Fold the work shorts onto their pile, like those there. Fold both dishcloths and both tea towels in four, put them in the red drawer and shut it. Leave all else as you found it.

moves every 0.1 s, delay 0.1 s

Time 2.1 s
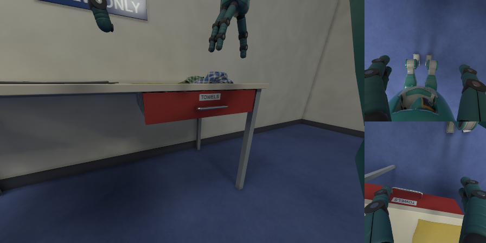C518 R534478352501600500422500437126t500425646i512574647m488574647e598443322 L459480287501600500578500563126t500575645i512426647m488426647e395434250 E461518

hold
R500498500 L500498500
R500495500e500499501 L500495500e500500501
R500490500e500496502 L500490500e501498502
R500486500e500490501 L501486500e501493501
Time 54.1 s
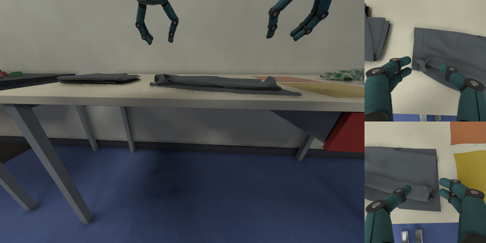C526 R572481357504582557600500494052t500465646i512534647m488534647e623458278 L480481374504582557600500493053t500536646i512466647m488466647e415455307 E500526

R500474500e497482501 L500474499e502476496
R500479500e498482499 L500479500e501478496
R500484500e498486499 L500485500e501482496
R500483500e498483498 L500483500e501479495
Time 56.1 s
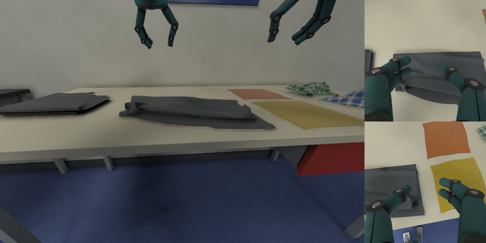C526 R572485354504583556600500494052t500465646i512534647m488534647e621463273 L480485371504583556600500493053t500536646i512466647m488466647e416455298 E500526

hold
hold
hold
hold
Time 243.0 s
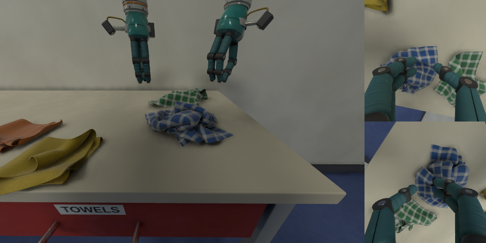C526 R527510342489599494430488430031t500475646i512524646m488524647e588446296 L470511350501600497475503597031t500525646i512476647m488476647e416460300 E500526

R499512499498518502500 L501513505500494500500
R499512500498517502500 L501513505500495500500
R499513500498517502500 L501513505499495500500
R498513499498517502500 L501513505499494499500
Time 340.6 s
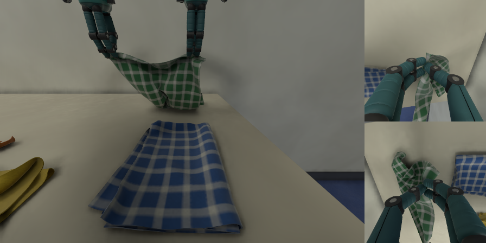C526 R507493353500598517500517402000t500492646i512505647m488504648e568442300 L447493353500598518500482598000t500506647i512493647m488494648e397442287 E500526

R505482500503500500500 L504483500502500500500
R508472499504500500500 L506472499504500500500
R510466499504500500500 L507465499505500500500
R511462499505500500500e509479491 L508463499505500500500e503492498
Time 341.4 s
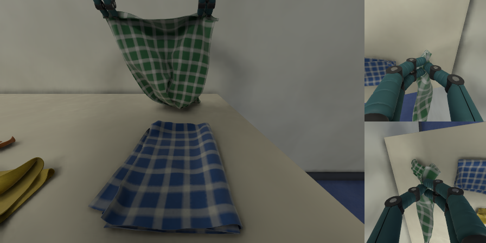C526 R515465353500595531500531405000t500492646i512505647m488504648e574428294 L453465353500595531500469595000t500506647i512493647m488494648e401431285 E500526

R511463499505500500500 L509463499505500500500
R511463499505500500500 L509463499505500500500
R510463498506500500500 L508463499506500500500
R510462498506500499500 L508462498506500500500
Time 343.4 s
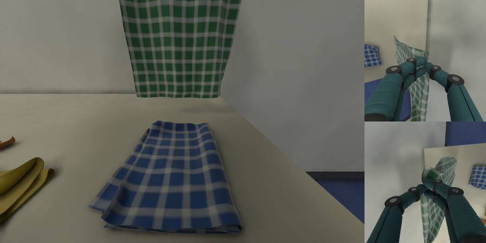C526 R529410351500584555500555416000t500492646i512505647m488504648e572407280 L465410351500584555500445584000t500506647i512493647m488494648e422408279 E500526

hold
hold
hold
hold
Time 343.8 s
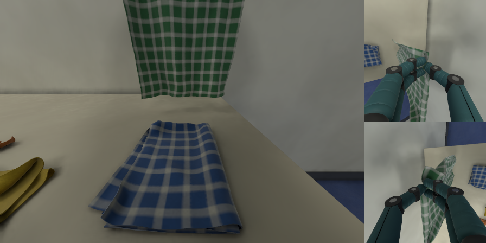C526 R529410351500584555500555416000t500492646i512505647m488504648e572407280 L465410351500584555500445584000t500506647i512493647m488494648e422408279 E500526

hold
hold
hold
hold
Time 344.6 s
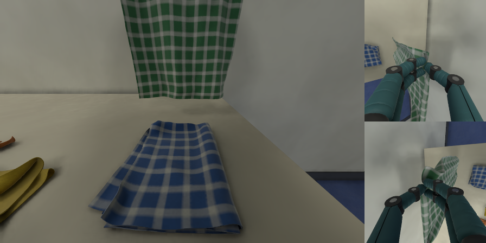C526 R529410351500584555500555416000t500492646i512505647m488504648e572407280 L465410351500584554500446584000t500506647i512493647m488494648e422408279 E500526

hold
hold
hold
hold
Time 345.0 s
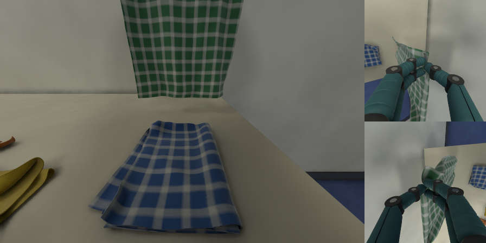C526 R529410351500584555500555416000t500492646i512505647m488504648e572407280 L465410351500584554500446584000t500506647i512493647m488494648e422408279 E500526

hold
hold
hold
hold
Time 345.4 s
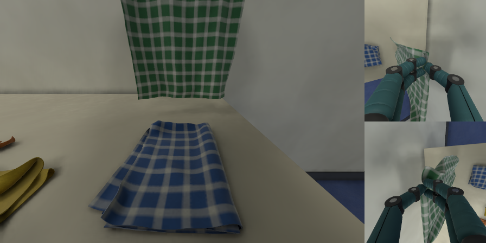C526 R529410351500584555500555416000t500492646i512505647m488504648e572407280 L465410351500584554500446584000t500506647i512493647m488494648e422408279 E500526

hold
hold
hold
hold
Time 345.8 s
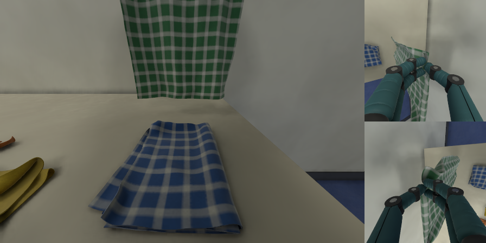C526 R529410351500584555500555416000t500492646i512505647m488504648e572407280 L465410351500584554500446584000t500506647i512493647m488494648e422408279 E500526

hold
hold
hold
hold
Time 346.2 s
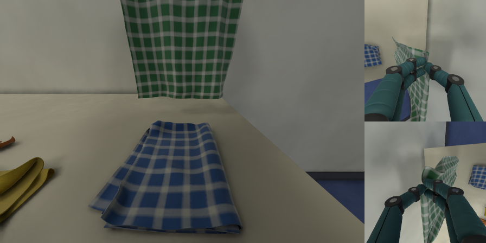C526 R529410351500584555500555416000t500492646i512505647m488504648e572407280 L465410351500584554500446584000t500506647i512493647m488494648e422408279 E500526

hold
hold
hold
hold
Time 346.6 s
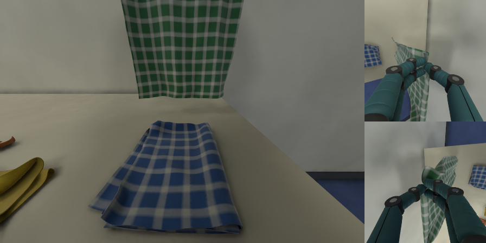C526 R529410351500584555500555416000t500492646i512505647m488504648e572407280 L465410351500584554500446584000t500506647i512493647m488494648e422408279 E500526

hold
hold
hold
hold
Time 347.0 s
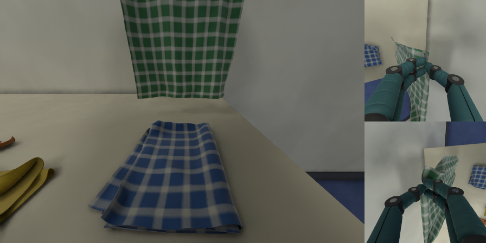C526 R529410351500584555500555416000t500492646i512505647m488504648e572407280 L465410351500584554500446584000t500506647i512493647m488494648e422408279 E500526

hold
hold
B500501500
B500503500
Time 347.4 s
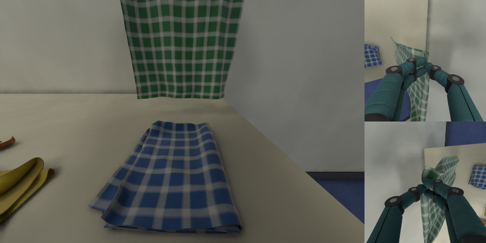C526 R529410351500584555500555416000t500492646i512505647m488504648e573407280 L465410351500584554500446584000t500506647i512493647m488494648e422408279 E500526

B499505500
B498506500
B498508500
B498510500
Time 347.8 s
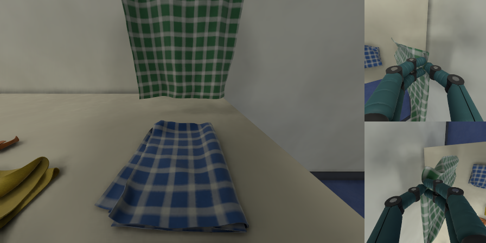C526 R529410351500584555500555416000t500492646i512505647m488504648e573407280 L465410351500584554500446584000t500506647i512493647m488494648e423408279 E500526

B498511500
B498512500
B497514500
B497516500
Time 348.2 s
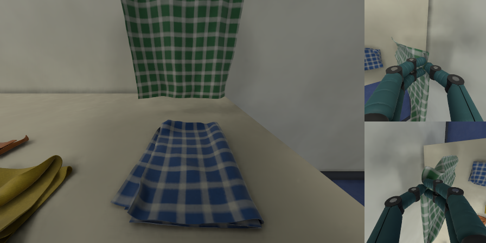C526 R529410351500584555500555416000t500492646i512505647m488504648e573407280 L465410351500584554500446584000t500506647i512493647m488494648e423408279 E500526

B497517500
B496518500
B496520500
B496522500
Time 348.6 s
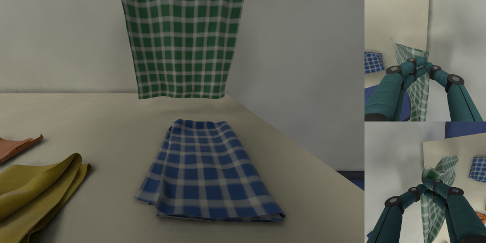C526 R529410351500584555500555416000t500492646i512505647m488504648e572407280 L465410351500584554500446584000t500506647i512493647m488494648e422408279 E500526

B495523500
B495524500
B495526500
B495527500
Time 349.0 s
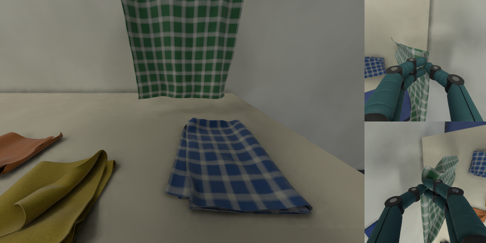C526 R529410351500584555500555416000t500492646i512505647m488504648e572407280 L465410351500584555500445584000t500506647i512493647m488494648e422408279 E500526

B494528500
R500500500 B494529500
B494530500
B494531500
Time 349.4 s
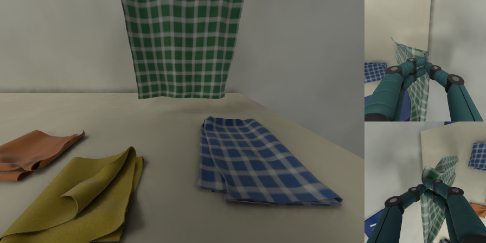C526 R529410351500584555500555416000t500492646i512505647m488504648e572407280 L465410351500584555500445584000t500506647i512493647m488494648e422408279 E500526

B493532500
B493533500
B493535500
B493536500
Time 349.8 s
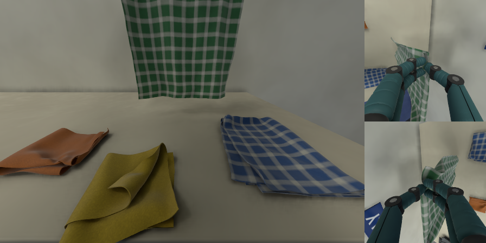C526 R529410351500584555500555416000t500492646i512505647m488504648e574407280 L465410351500584554500446584000t500506647i512493647m488494648e424408280 E500526

B493535500
B493536500
B493537500
B492538500
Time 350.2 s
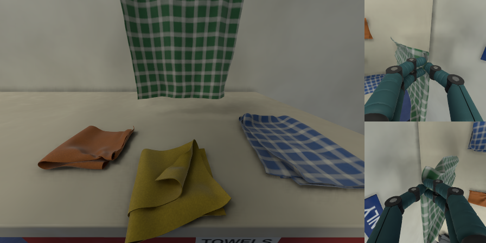C526 R529410351500584555500555416000t500492646i512505647m488504648e574407280 L465410351500584554500446584000t500506647i512493647m488494648e424408280 E500526

B492538500
B492539500
B492539500
B492540500
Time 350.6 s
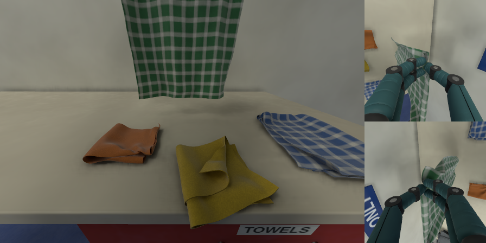C526 R529410351500584555500555416000t500492646i512505647m488504648e572407280 L465410351500584554500446584000t500506647i512493647m488494648e422408279 E500526

B492540500
B492540500
B492540500
B492540500
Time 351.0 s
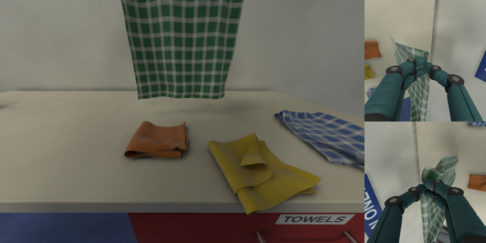C526 R529410351500584555500555416000t500492646i512505647m488504648e575407280 L465410351500584554500446584000t500506647i512493647m488494648e425408280 E500526

B492540500
B492540500
B492540500
B492540500
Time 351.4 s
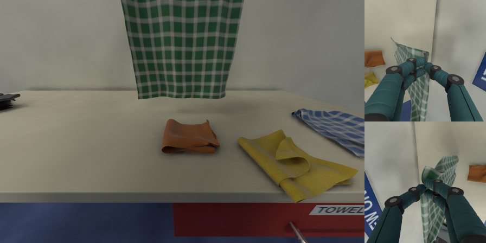C526 R529410351500584555500555416000t500492646i512505647m488504648e575407280 L465410351500584554500446584000t500506647i512493647m488494648e425408280 E500526

B492539500
B492539500
B492538501
B493538500
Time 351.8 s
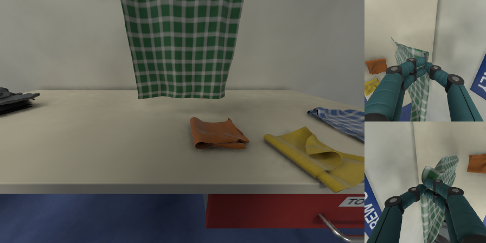C526 R529410351500584555500555416000t500492646i512505647m488504648e575407280 L465410351500584554500446584000t500506647i512493647m488494648e425408280 E500526

B493538500
B492537500
B492536500
B493536500
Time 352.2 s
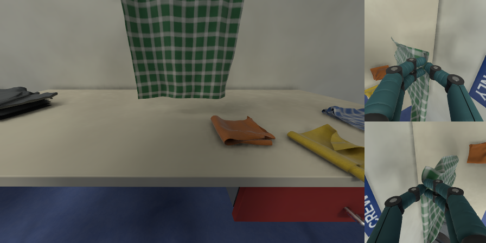C526 R529410351500584555500555416000t500492646i512505647m488504648e573407280 L465410351500584554500446584000t500506647i512493647m488494648e422408279 E500526

B493535500
B493534500
B494533500
B494533500
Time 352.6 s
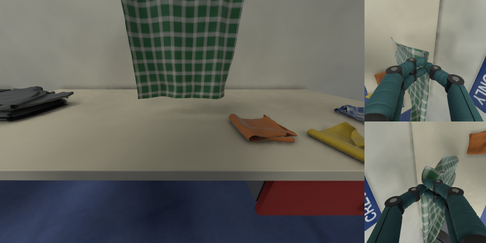C526 R529410351500584555500555416000t500492646i512505647m488504648e575407280 L465410351500584554500446584000t500506647i512493647m488494648e424408280 E500526

B494532500
B494530500
B494529500
B494528500
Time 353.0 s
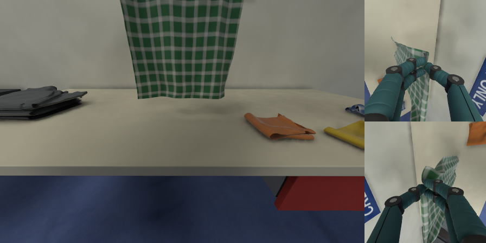C526 R529410351500584555500555416000t500492646i512505647m488504648e574407280 L465410351500584554500446584000t500506647i512493647m488494648e424408280 E500526

B494527500
B495525500
B495524500
B495523500
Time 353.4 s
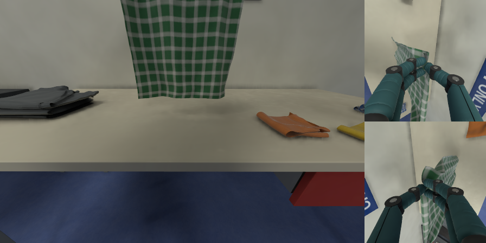C526 R529410351500584555500555416000t500492646i512505647m488504648e573407280 L465410351500584555500446584000t500506647i512493647m488494648e422408279 E500526

B496521500
B496520500
R501500501500500501500 B496519500
B497517500
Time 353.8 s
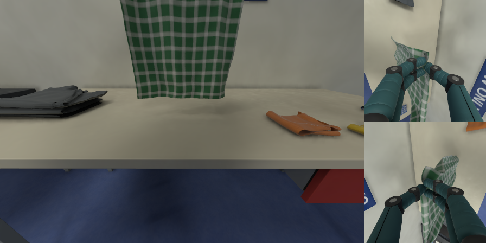C526 R529410351500584555500555416000t500492646i512505647m488504648e574407280 L465410351500584554500446584000t500506647i512493647m488494648e423408279 E500526

B497515500
R501500500 B497514500
B498513500
B498511500
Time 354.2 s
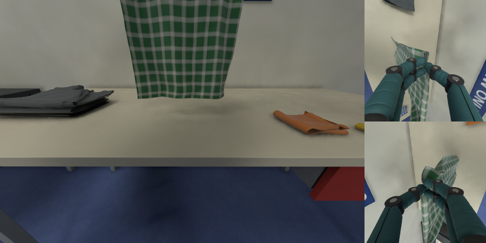C526 R529410351500584555500555416000t500492646i512505647m488504648e573407280 L465410351500584555500445584000t500506647i512493647m488494648e422408279 E500526

B498509500
B498507500
B499506500
B499505500
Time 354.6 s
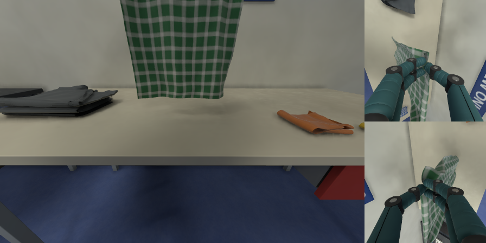C526 R529410351500584555500555416000t500492646i512505647m488504648e573407280 L465410351500584555500445584000t500506647i512493647m488494648e423408279 E500526

hold
hold
hold
hold
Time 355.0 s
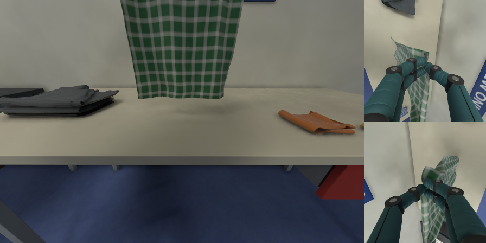C526 R529410351500584555500555416000t500492646i512505647m488504648e573407280 L465410351500584555500445584000t500506647i512493647m488494648e422408279 E500526

R502500492 L502500493
R504500484499500500500 L503500484499500500500
R507501474498500500500 L507500474498500500500
R509502468497500500500 L509502467497500500500
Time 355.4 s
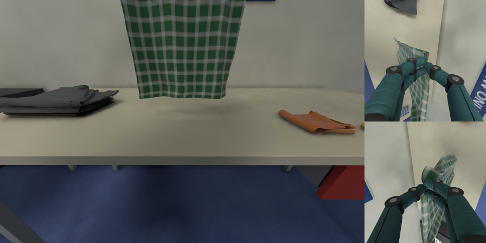C526 R531410346500584554500554416000t500492646i512505647m488504648e576407279 L466410346500584554500446584000t500506647i512493647m488494648e421407279 E500526

R510503466497500500500 L509503465497500500500
R509503465496500500500 L509503466497500500500
R509504466496500500500 L509504467497500500500
R509504467497500500500 L509504467497500500500
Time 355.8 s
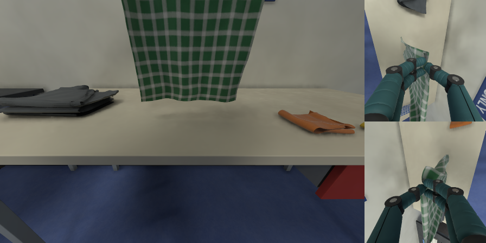C526 R535412329499587550500550413000t500492646i512505647m488504648e588407274 L471412329500586550500450586000t500506647i512493647m488494648e416406275 E500526

R508505465497500499500 L508504465496500500500
R506505463496500500500 L507505463496500500500
R503506460496500500500 L504506460497500500500
R501507458497500500500e513497487 L500507459497500500500
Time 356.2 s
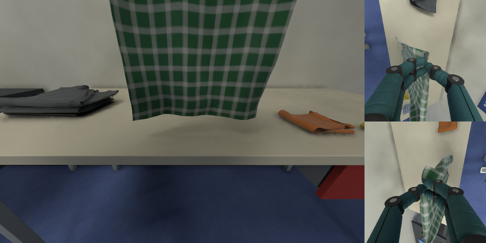C526 R538414315500588547500547412000t500492646i512505647m488504648e593408270 L474414315500588547500453588000t500506647i512493647m488494648e415405273 E500526

R499509459497500500500e511497487 L498508459497500500500
R498510462497500500500e508498489 L498510462497500500500e489497489
R498512468496500500500 L498512468496500500500
R498512475496500500500 L498512475
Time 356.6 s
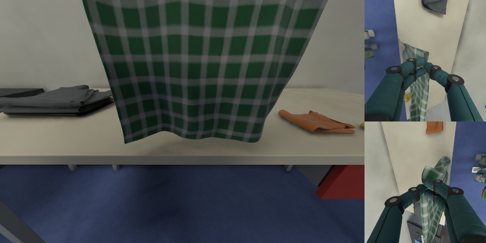C526 R537418297500590544500544410000t500492646i512505647m488504648e598407265 L473418297500590544500456590000t500506647i512493647m488494648e410404269 E500526

R499515485497500500500 L499515485497500500500
R500520491497500500500 L500520492496500500500
R500526495496500500500 L500526495496500500500
R500532497496500500500 L500532496497500500500
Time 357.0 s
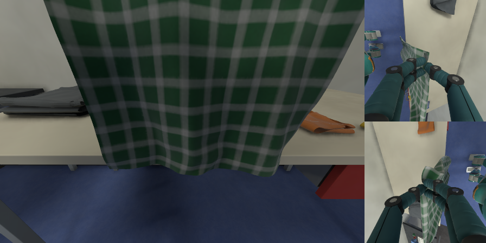C526 R537426290500592540500540408000t500492646i512505647m488504648e601408264 L473426290500592539500461592000t500506647i512493647m488494648e406405268 E500526

R500537497497500500500 L500537497497500500500
R500539498497500500500 L500539498497500500500
R500532499e509509500 L500532499497501500500
R500522500498500500500e506505499 L500522500
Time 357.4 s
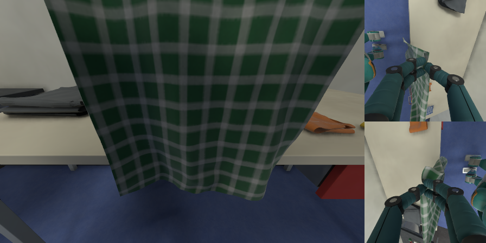C526 R537443289500594535500535406000t500492646i512505647m488504648e607414265 L473443289499594535500465594000t500506647i512493647m488494648e402411272 E500526

R499510499 L500510500
L500503500
R500500500
hold
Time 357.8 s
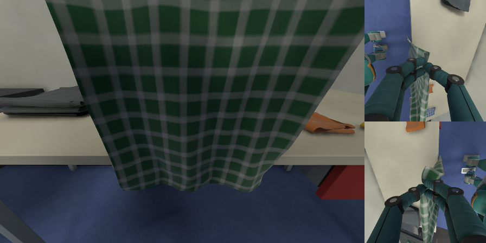C526 R537446289500594534500534406000t500492646i512505647m488504648e607415265 L473446289500594535500465594000t500506647i512493647m488494648e401412272 E500526

hold
B501500500
B508500500
B522499500
